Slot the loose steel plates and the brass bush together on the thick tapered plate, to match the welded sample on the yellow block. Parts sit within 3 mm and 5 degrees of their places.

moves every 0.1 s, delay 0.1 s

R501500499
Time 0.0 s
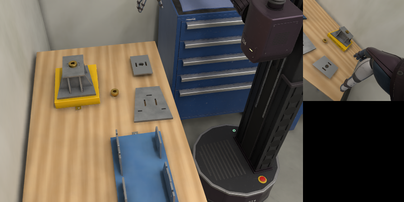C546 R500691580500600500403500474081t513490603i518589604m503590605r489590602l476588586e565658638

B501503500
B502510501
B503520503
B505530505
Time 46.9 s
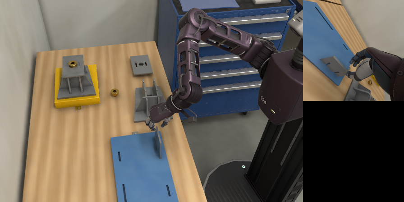C546 R507731443496597523402501479022t512522604i520556605m505556605r491534555l482533550e537661502

hold
hold
hold
R502508500
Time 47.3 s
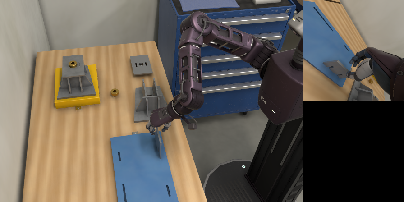C546 R507732440496597524402501482022t512522604i520556605m505556605r491534555l482533550e538660495

R502516501500499501500t500504500i500495500m500496500
R501519501
R501515501t500504500i500495500m500496500
R502511500t500504500i500495500m500496500
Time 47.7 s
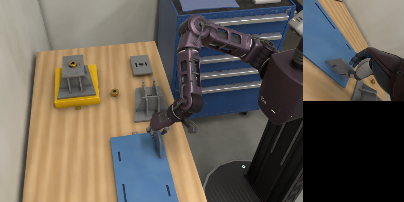C546 R507738441495597524402500482015t512525604i520552605m505553605r491534555l482533550e537662495

R502507499i500495500m500496500
R501504499t500504500i500495500m500496500
Rt500504500i500495500m500496500
Rt500504500i500494500m500496500
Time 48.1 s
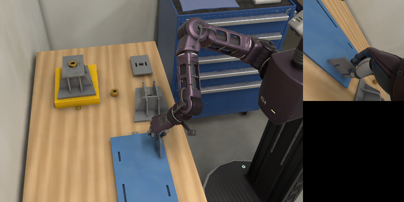C546 R507741441495597524402500481006t513529604i520547606m505548605r491534555l482533550e536665494

Rt500499500i500499499m500496500
Ri499500499m500495500
Rt501507498i499495498m500499499
Rt502517495i498491498m500497498r500500498l501500498
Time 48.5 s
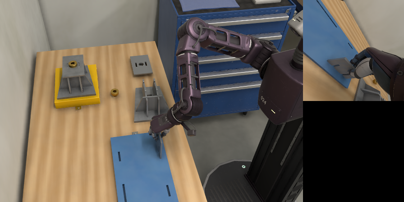C546 R507741441495597524402500481004t513528605i520545605m505544606r491534555l482533550e536665494

R501499500t502523491i497488496m499494496
R501495499t502522491i496487495m499492495r500500498
R502491499i496486494m499491495r500500498l501500498
R502485499r500500498
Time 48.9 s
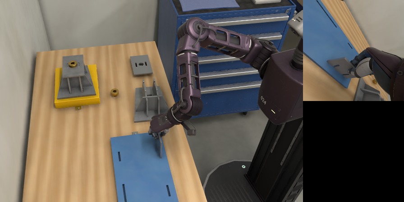C546 R507740441495597524402500482001t512531604i519544606m505545605r492534553l482533548e536665494

R502482500r500500498l500500498e505488503
R501485499r500500498l500500498
R501493499
Rr500500498l500500498
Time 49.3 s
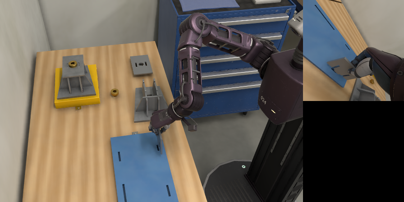C546 R508735441495597524402500481001t512531604i518544606m505545605r492534551l482533546e538661495

hold
R502497500r500501498l500501498
R502487501500496500500
R501477503500492500500
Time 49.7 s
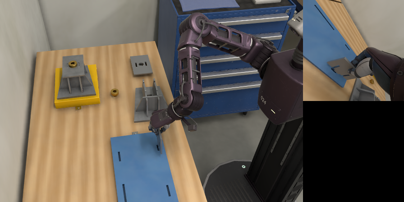C546 R507733441495597524402500480001t512531604i518544606m505545605r492535548l482534543e538660497

R500471510499487500500
R500471517499483500500m500492496r500501499l500501500
R500475524499481500500
R499480528500480500500e510496549
